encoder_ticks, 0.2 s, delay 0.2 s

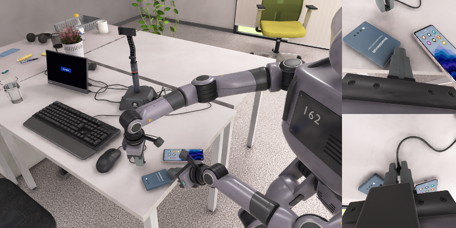R joints 79 24 -81 40 -106 91 -139, 591 -324 37, -7 -13 -99, -41 -90 15, 11. L joints 53 -12 -76 59 -144 31 14, 492 -244 18, 42 -74 -53, -87 -50 0, 0. Torso joints 281. Camera 692 398 752, -25 -78 -58, -95 33 -3
2945,2323,1130,2505,838,3087,461,11,2646,1909,1183,2724,404,2401,2210,0,281

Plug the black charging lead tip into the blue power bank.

2944,2304,1135,2551,832,3007,361,0,2647,1907,1182,2720,404,2400,2209,0,281
